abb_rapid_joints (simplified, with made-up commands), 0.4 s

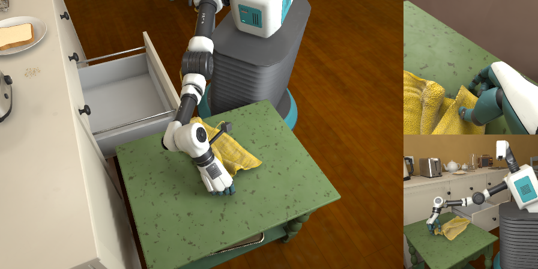R joints 86 -18 30 -155 74 137, 685 170 551, -25 9 -96, 51 86 -5, 25, tips 16 19 124, 15 75 125, 7 43 74, -10 40 66, -22 39 59. Torso joints 35. Camera 1096 311 1383, -53 -29 -80, -48 88 0
MoveAbsJ [85.5,-18.0,29.9,-155.4,74.1,136.8], v10, fine, tool0;
g_MoveTo 25.2;
Set_thumb [15.8,18.9,124.4];
Set_index [14.9,74.7,125.2];
Set_middle [6.5,43.5,73.8];
Set_ring [-10.3,40.1,65.9];
Set_little [-21.5,39.2,59.4];
Set_torso [34.7];

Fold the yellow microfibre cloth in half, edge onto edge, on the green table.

MoveAbsJ [85.3,-17.9,29.8,-155.4,73.8,136.6], v10, fine, tool0;
g_MoveTo 7.2;
Set_thumb [14.8,23.9,124.4];
Set_index [14.9,69.7,125.2];
Set_middle [6.5,43.6,73.6];
Set_ring [-10.4,40.0,65.9];
Set_little [-21.3,39.2,59.4];
